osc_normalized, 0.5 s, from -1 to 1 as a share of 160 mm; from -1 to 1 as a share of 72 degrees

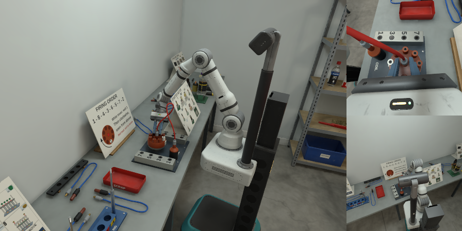R 470 178 930, -22 63 -74, 95 32 -1, 26. Base. Camera -206 1300 1716, 40 -79 -45, -87 -48 6

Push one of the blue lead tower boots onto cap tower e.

[0.101, -0.254, 0.304, -0.001, 0.000, -0.004, 0.52, 0.000, 0.000, 0.000]
